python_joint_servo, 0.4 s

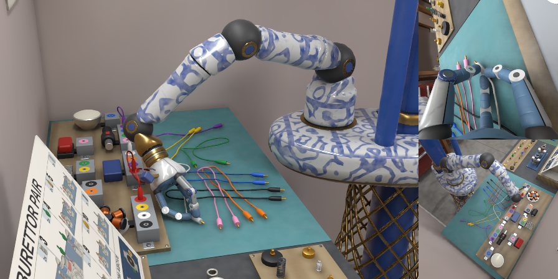R joints -37 67 -20 73 63 81 35, 433 371 826, -54 51 -67, 48 -46 -75, 12, tips 0 -24 146, 8 -4 140, -8 -4 140. Torso joints 538. Base. Camera 351 1390 1476, 4 -91 -41, -100 -4 1
arm.servo_j([-0.647, 1.162, -0.344, 1.276, 1.105, 1.411, 0.616])
arm.gripper.move(0.012)
arm.move_thumb(0.000, -0.024, 0.146)
arm.move_index(0.008, -0.004, 0.140)
arm.move_middle(-0.008, -0.004, 0.140)
torso.move(0.538)
base.move(0.000, 0.000, 0.000)

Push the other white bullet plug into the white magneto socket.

arm.servo_j([-0.675, 1.026, -0.351, 1.389, 1.092, 1.342, 0.520])
arm.gripper.move(0.016)
arm.move_thumb(0.000, -0.022, 0.146)
arm.move_index(-0.011, -0.006, 0.128)
arm.move_middle(0.011, -0.006, 0.128)
